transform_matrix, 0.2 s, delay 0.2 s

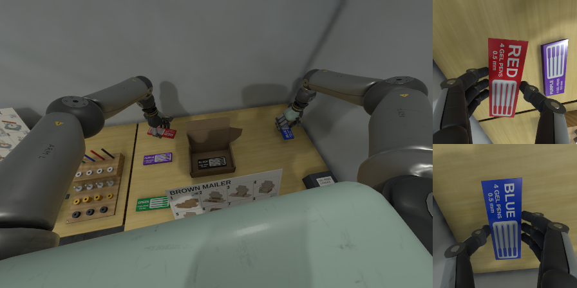R 566 -525 868, 0 1 -100, 9 100 1, 51, tips 0 -33 145, 23 35 147, 0 35 147, -23 35 147. L 678 188 869, 0 0 -100, -92 39 0, 51, tips 0 34 145, 23 -35 146, 0 -35 146, -23 -35 146. Base. Head -12 58. Camera 124 -16 1538, 52 -11 -85, -21 -98 0
right matrix: -0.996 0.092 -0.001 0.566 0.092 0.996 0.005 -0.525 0.001 0.005 -1.000 0.868; gripper: 0.051; thumb: 0.000 -0.033 0.145; index: 0.023 0.035 0.147; middle: 0.000 0.035 0.147; ring: -0.023 0.035 0.147
left matrix: -0.393 -0.920 -0.003 0.678 -0.920 0.393 0.000 0.188 0.001 0.003 -1.000 0.869; gripper: 0.051; thumb: 0.000 0.034 0.145; index: 0.023 -0.035 0.146; middle: 0.000 -0.035 0.146; ring: -0.023 -0.035 0.146
base: 0.000 0.000 0.000
head: -0.207 1.011

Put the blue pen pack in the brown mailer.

right matrix: -0.999 -0.036 -0.005 0.538 -0.036 0.999 0.007 -0.492 0.005 0.007 -1.000 0.877; gripper: 0.036; thumb: 0.000 -0.023 0.143; index: 0.023 0.030 0.146; middle: 0.000 0.030 0.146; ring: -0.023 0.030 0.146
left matrix: -0.393 -0.920 -0.006 0.678 -0.920 0.393 0.000 0.189 0.002 0.006 -1.000 0.868; gripper: 0.036; thumb: 0.000 0.024 0.143; index: 0.023 -0.030 0.145; middle: 0.000 -0.030 0.146; ring: -0.023 -0.029 0.145
